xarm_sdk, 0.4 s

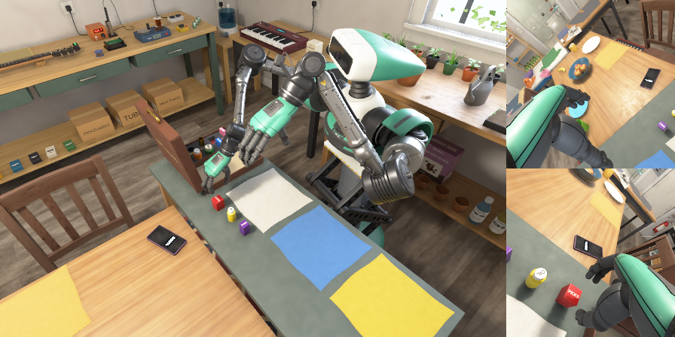R 588 -97 895, 2 -5 -100, 98 19 1, 52, tips 15 13 124, 24 80 125, 6 81 125, -10 40 66, -21 39 60. L 534 173 1244, 0 0 -100, -100 0 0, 96, tips 15 12 123, 21 -106 124, 4 -106 125, -13 -107 122, -28 -104 102. Base. Camera 807 680 1717, -31 -66 -68, -89 46 -4
right.set_servo_cartesian([588.1, -96.9, 894.8, 179.3, 3.2, 101.0])
right.set_gripper_position(461)
right.move_thumb(14.7, 13.2, 124.1)
right.move_index(23.8, 80.0, 125.3)
right.move_middle(6.4, 80.6, 125.2)
right.move_ring(-9.7, 40.1, 66.0)
right.move_little(-20.9, 38.8, 59.8)
left.set_servo_cartesian([534.4, 173.4, 1243.7, -179.9, -0.3, -90.1])
left.set_gripper_position(850)
left.move_thumb(15.1, 12.0, 123.1)
left.move_index(21.1, -105.7, 124.2)
left.move_middle(4.0, -106.2, 125.3)
left.move_ring(-12.5, -106.9, 121.5)
left.move_little(-28.1, -104.4, 102.2)
base.move(0.0, 0.0, 0.0)

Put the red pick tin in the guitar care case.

right.set_servo_cartesian([599.9, -95.4, 876.6, 179.3, 2.7, 101.0])
right.move_thumb(14.8, 13.1, 124.1)
right.move_index(23.6, 80.3, 125.3)
right.move_ring(-9.8, 40.2, 65.9)
right.move_little(-20.8, 39.2, 59.7)
left.set_servo_cartesian([533.8, 173.6, 1244.4, -179.8, -0.3, -90.1])
base.move(-0.1, 0.0, 0.0)
